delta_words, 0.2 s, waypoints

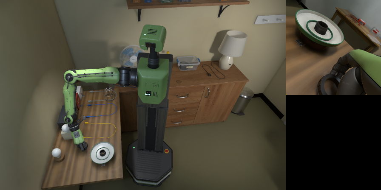R -430 1095 643, 0 100 0, 44 0 -90, 51, tips 15 15 124, 24 81 125, 6 81 125, -10 40 61. Base. Camera 1120, 0 68 73, 100 0 0

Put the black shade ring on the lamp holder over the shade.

R up 12 near 1 ccw 13 close 15t501521496i499488498m500488497r500501497 B500500500
